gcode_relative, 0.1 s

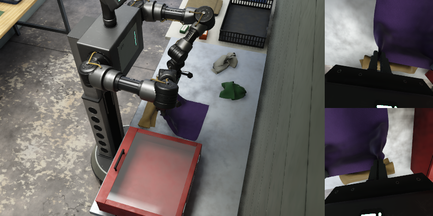R 353 -100 107, -5 0 -100, 4 -100 0, 3. L 346 81 106, -5 0 -100, 3 -100 0, 9. Base. Camera 798 -1168 1545, -25 59 -77, 93 36 -3

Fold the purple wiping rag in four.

T1 G91 G1 X13.2 Y0.2 Z15.9 A0.1 B-1.1 C-0.5 S1.0
T2 G91 G1 X12.6 Y0.3 Z17.0 A0.1 B-1.6 C0.0 S7.4
